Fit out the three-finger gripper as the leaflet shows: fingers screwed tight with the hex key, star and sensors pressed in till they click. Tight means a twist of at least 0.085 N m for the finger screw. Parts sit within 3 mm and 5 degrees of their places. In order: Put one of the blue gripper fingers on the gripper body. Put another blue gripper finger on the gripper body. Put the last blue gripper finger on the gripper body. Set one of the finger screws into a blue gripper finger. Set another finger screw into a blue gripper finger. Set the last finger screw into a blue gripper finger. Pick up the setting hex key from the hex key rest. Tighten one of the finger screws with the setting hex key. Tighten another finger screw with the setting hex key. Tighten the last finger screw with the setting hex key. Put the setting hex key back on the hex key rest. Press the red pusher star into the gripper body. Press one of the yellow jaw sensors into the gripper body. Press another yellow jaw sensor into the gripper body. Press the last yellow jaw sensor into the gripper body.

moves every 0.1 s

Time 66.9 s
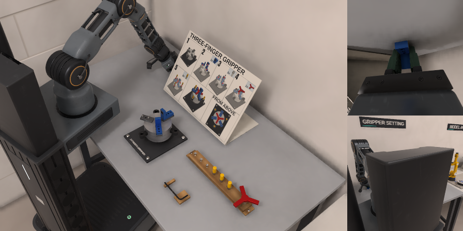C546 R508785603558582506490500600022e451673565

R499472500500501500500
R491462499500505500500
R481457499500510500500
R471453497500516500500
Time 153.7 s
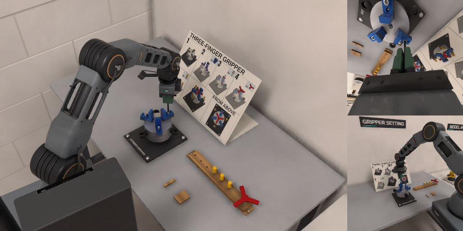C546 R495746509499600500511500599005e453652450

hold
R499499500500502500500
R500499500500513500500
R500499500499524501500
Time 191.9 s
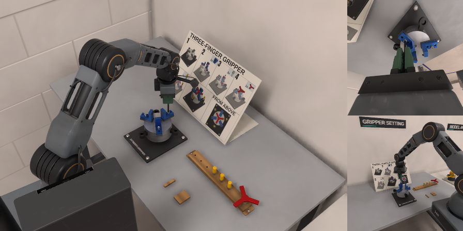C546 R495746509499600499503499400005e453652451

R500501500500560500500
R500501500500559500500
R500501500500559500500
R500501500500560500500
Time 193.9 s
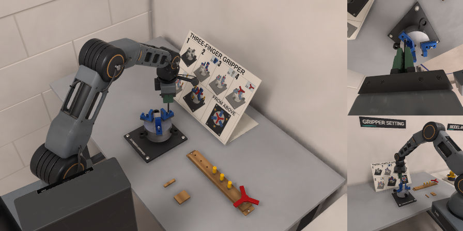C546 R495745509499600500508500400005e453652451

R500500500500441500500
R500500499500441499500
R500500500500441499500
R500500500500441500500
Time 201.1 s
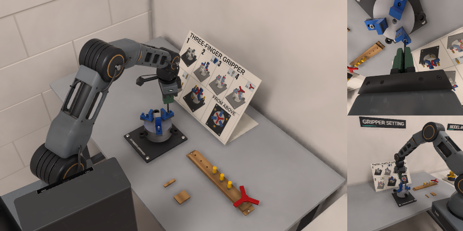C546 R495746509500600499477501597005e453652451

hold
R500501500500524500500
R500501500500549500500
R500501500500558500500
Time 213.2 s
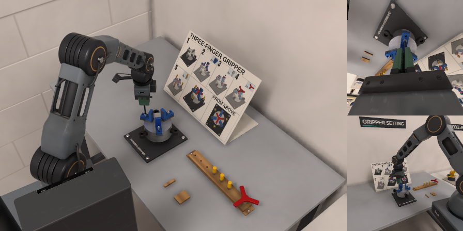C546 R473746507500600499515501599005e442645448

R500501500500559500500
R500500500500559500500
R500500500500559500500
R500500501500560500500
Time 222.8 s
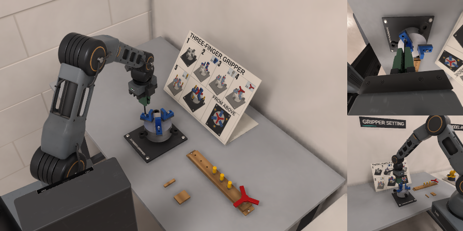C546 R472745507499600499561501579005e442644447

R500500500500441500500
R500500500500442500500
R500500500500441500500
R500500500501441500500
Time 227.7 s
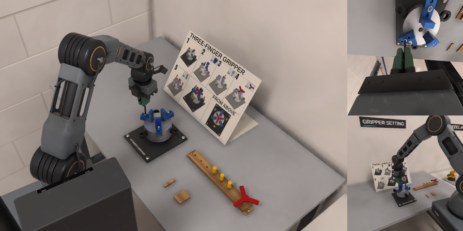C546 R472745507500600500586500449005e442644447

R500500500500441500500
R500500500500441500500
R500500500500441500500
R500500500500441500500
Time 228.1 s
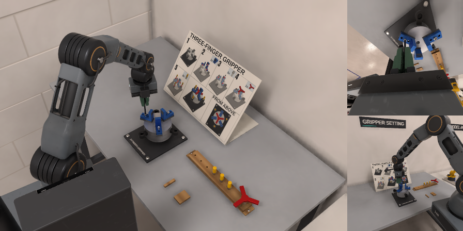C546 R473745507499600499594501535005e442644447

R500500500500441500500
R500500500500441500500
R500500500500442499500
R500500500500442500500
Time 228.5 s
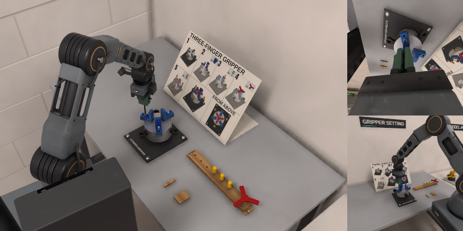C546 R473745507500600499533501595005e442644447

R499500500500441500500
R500500500500441500500
R500500500500445500500
R500502500500466500500
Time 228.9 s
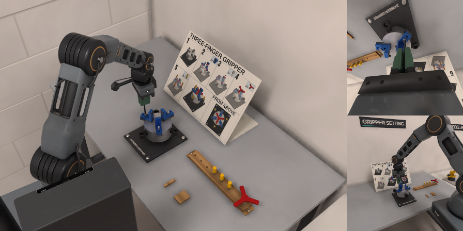C546 R472745507500600499449501586005e442645447

R500505500500487500500
hold
hold
R500501500501525500500
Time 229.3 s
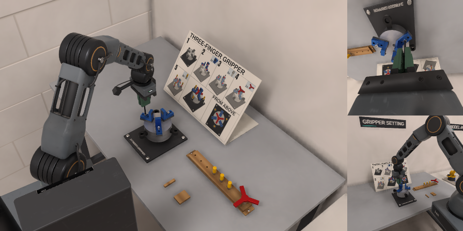C546 R473746507500600499440501580005e442645448

R500501500500550500500
R500501500500559500500
R500501500500559500500
R499501500500558500500
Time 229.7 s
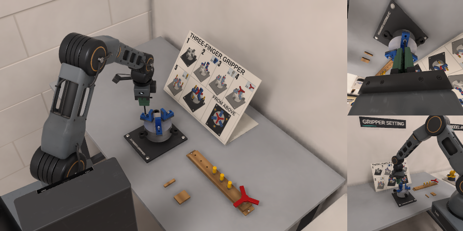C546 R473746507500600499516501599005e442645448

R500501500500559500500
R500501500500559500500
R500501500500559501500
R500501500500559500500
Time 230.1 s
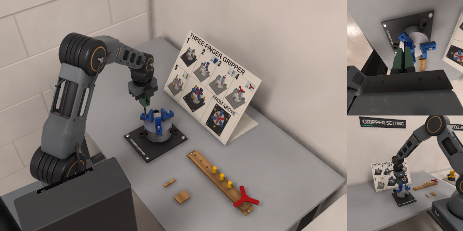C546 R473746507500600499580501559005e442645448

R499501500500559500500
R499501500500559500500
R500501501500559500500
R500501501500559500500
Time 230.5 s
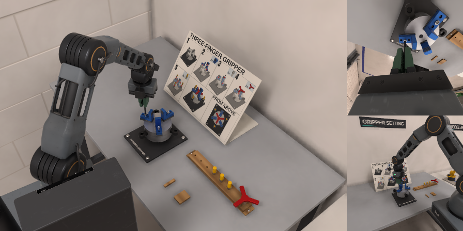C546 R472746507500600499593500464005e442645448

R500501500501558500500
R500501500501558500500
R500501500500559500500
R500501501500559500500
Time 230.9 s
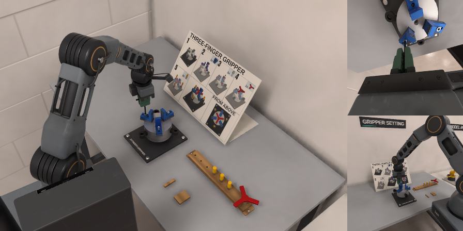C546 R472746507500600499531499405005e442645448

R500501500500559500500
R500501500500559500500
R500501500500558500500
R500501500500559500500
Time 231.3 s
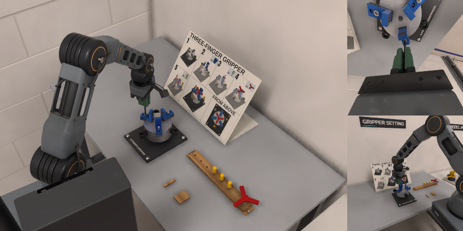C546 R472746507500600499446499416005e442645448

R500501500500559500500
R500500500500559500500
R500500500500555500500
R500498500500535500500
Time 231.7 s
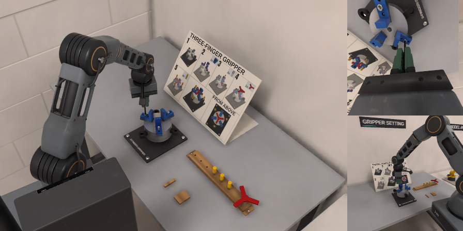C546 R472746507500600499403499476005e442645448

R500496500500508500500
R500496500500477500500
R500498500500453500500
R500500500500443500500
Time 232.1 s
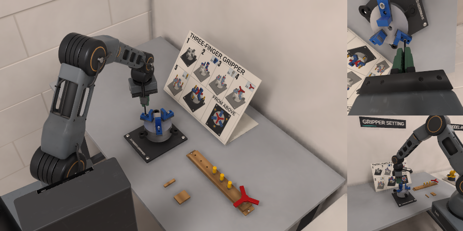C546 R473745507500600499408499461005e442645447

R500500500500442500500
R500500500500442500500
R500500500500441500500
R500500500500441500500
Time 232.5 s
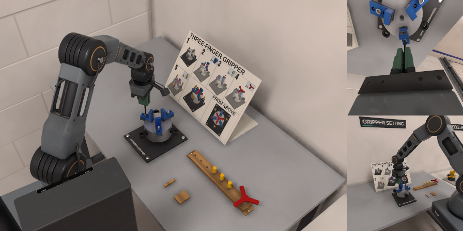C546 R473745507500600499460499408005e442645447

R500500500500441500500
R500500500500441500500
R500500500500441500500
R500500500500441500500
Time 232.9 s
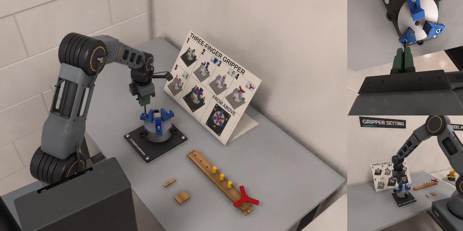C546 R472746507500600499556500417005e442644447

R500500500500441500500
R500500500500441500500
R500499500500441500500
R500499500500441500500
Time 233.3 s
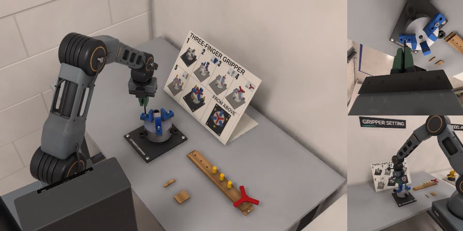C546 R472745507500600500600500491005e442644447

R500500500500441500500
R500500500500441500500
R500500500500441500500
R500500500500441500500
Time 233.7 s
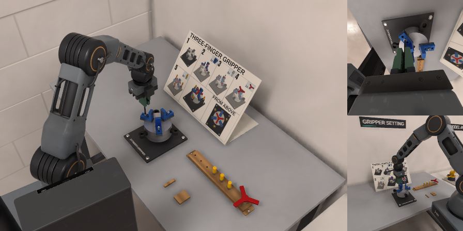C546 R473745507499600499570501572005e442645447

R500500500500442500500
R500500500500442500500
R500500500500441500500
R500500500500441500500
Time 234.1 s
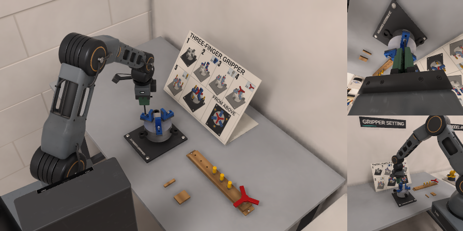C546 R473745507499600499500501600005e442645448

R499500500500444500500
R499503500501465500500
R500505500501488500500
hold
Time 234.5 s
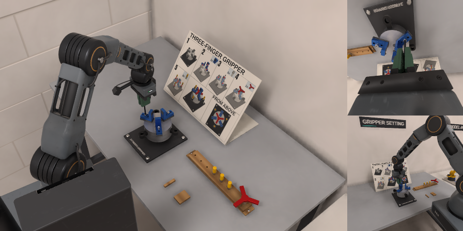C546 R473746507500600500440500580005e442645448

R500502500
hold
hold
R500502500499525500500
R500502500499550500500
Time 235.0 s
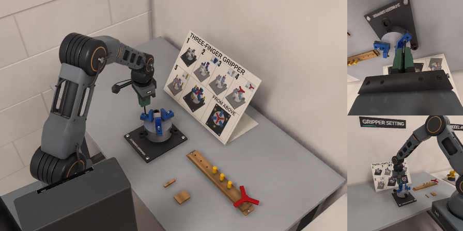C546 R473746507500600499461501592005e442645448

R500502500500559500500
R500501500500559500500
R500501500500560500500
R499501500500561500500
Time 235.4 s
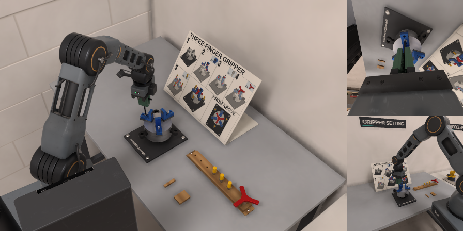C546 R473747507500600499547501588005e442645448

R499501500500559500500
R500501500500559500500
R500501500500559501500
R500501500500559501500
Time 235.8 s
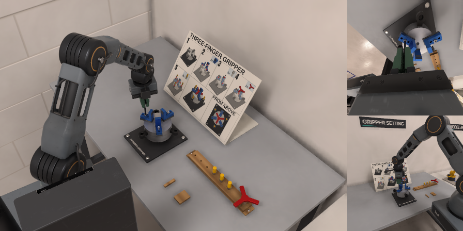C546 R473747507500600499598501520005e442645448

R500501500500559500500
R500501501500560500500
R500501501500559500500
R500501500500559500500
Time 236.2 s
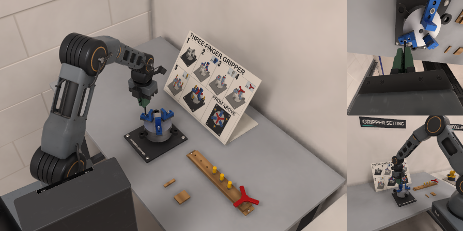C546 R472747507500600499577500436005e442645448

R500501500500559500500
R500501500501559500500
R500501500500559500500
R500501500500559500500
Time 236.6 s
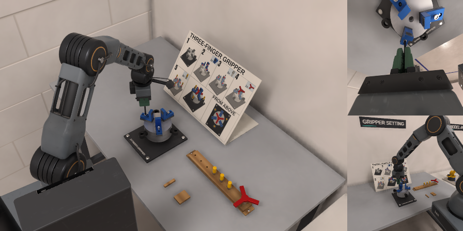C546 R472747507499600499499499400005e442645448

R500501500500559500500
R500501500500559500500
R500501500500559500500
R500501500500559500500
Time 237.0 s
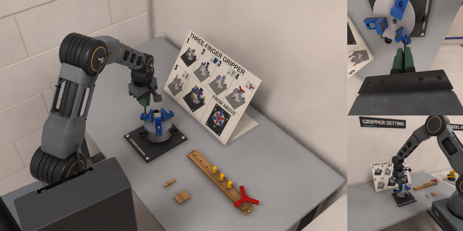C546 R472747507500600500422499438005e442645448

R500501500500559500500
R500500500500555500500
R500498500500535500500
R500496500500508500500
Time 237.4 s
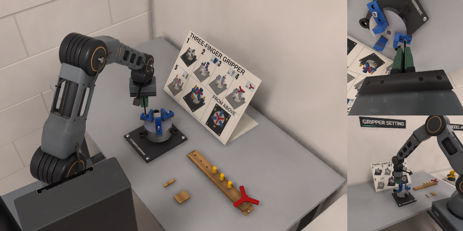C546 R472746507500600500400500496005e442645448

R500496500500477500500
R500497500500453500500
R500499500500443500500
R500500500500441500500
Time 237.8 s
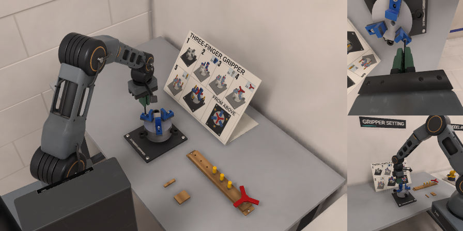C546 R472745507500600499425499434005e442644447

R500500500500441500500
R500500500500441500500
R500500500500442500500
R500500500500441500500
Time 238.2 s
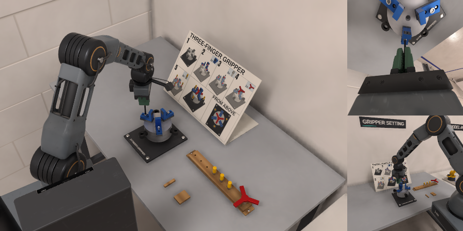C546 R472745507500600499504499400005e442644447

R500500500500441500500
R500500500500441500500
R500500500500442500500
R500500500500441500500
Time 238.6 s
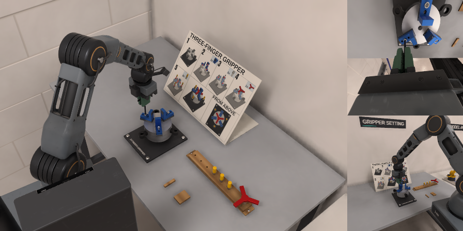C546 R472746507499600499580500440005e442644447

R500500500500441500500
R500500500500442500500
R500500500500442500500
R500500500500440500500
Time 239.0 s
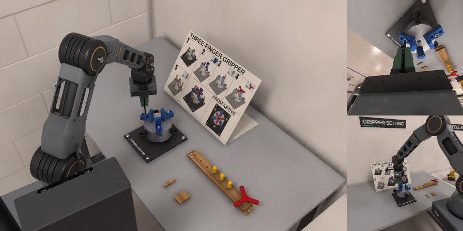C546 R473746507499600499599501512005e442645447

R500500500500440500500
R500500500500442500500
R500500500500442500500
R500500500500441500500
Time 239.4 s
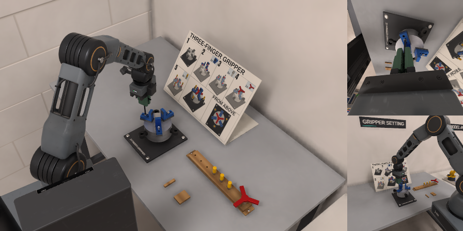C546 R473746507499600499543501590005e442645448

R500499500500441500500
R500499500501441500500
R500500500501441500500
R500501500500445500500
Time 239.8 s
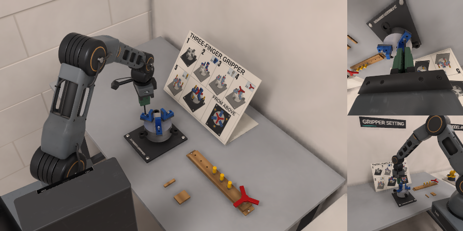C546 R473745507500600500467500594005e442645447

R500503500500466500500
R500504500500488500500
R500503500500498500500
hold
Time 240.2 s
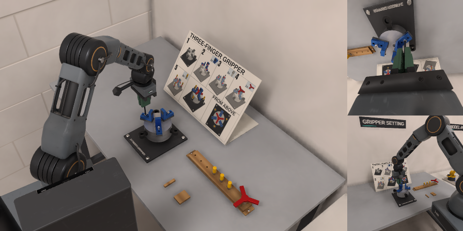C546 R473747507500600499440500580005e442645448

R500501500
hold
R500501500500504500500
R500501500500522500500
R500501500500541500500
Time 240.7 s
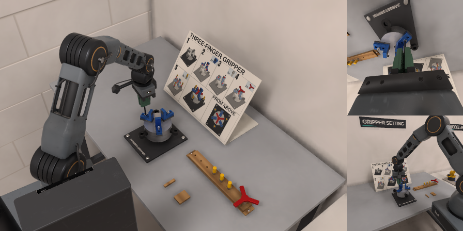C546 R473747507500600499451500587005e442645448

R500501500500550500500
R500501500500552500500
R499501500500552500500
R499501500500551500500
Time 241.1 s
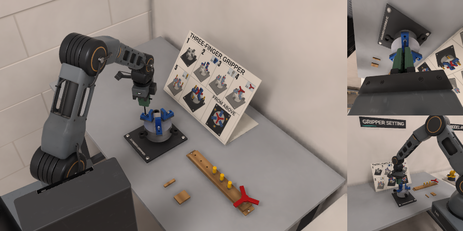C546 R473747507500600499534501594005e442645448

R500501500500551500500
R500501500500552500500
R500501500500552501500
R500501500500550500500
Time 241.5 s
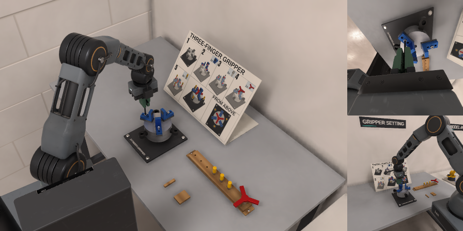C546 R473747507500600499590501544005e442645448

R500501500500541500500
R500501501500531500500
R500501501500527500500
R500501500500527500500
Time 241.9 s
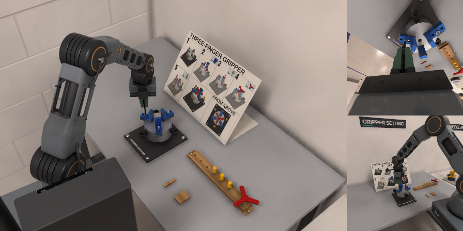C546 R473747507500600499600500502005e442645448

R500501500500527500500
R500501500500525500500
R500501500500515500500
hold
